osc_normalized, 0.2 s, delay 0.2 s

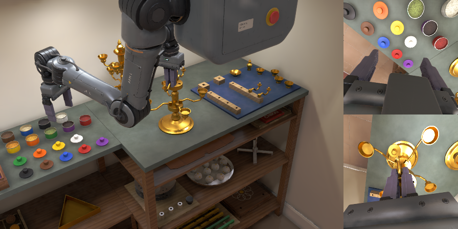R 314 4 215, -1 1 -100, 88 47 0, 11. L 460 400 170, 0 0 -100, 57 -82 0, 94. Base. Camera -722 682 898, 70 -45 -56, -56 -82 -3

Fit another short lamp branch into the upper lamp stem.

[0.000, 0.000, 0.000, 0.000, 0.000, 0.000, 0.55, 0.000, 0.000, 0.000, 0.000, 0.000, 0.000, -1.00, 0.000, 0.000, 0.000]
